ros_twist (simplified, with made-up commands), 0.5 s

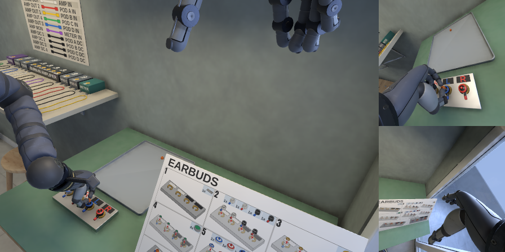R 480 -100 582, 0 0 -100, 100 0 0, 96, tips 15 -12 123, 21 106 124, 4 106 125, -13 107 122, -28 104 102. L 290 293 41, 0 0 -100, -50 -86 0, 0, tips 17 -35 106, 19 -56 108, 7 -44 69, -10 -41 62, -21 -40 56. Base. Camera 350 -301 618, 34 80 -49, 93 -37 6

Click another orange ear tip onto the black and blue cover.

right_twist: {linear: {x: 0.000, y: 0.000, z: 0.000}, angular: {x: 0.00, y: 0.00, z: 0.00}}
right_gripper: {position: 0.096}
right_thumb: {thumb_x: 0.000, thumb_y: 0.000, thumb_z: 0.000}
right_index: {index_x: 0.000, index_y: 0.000, index_z: 0.000}
right_middle: {middle_x: 0.000, middle_y: 0.000, middle_z: 0.000}
right_ring: {ring_x: 0.000, ring_y: 0.000, ring_z: 0.000}
right_little: {little_x: 0.000, little_y: 0.000, little_z: 0.000}
left_twist: {linear: {x: 0.000, y: 0.000, z: -0.007}, angular: {x: 0.00, y: 0.00, z: 0.00}}
left_gripper: {position: 0.000}
left_thumb: {thumb_x: 0.001, thumb_y: -0.004, thumb_z: -0.001}
left_index: {index_x: 0.001, index_y: 0.003, index_z: -0.001}
left_middle: {middle_x: 0.000, middle_y: 0.000, middle_z: 0.000}
left_ring: {ring_x: 0.000, ring_y: 0.000, ring_z: 0.000}
left_little: {little_x: 0.000, little_y: 0.000, little_z: 0.000}
cmd_vel: {linear: {x: 0.000, y: 0.000}, angular: {z: 0.000}}
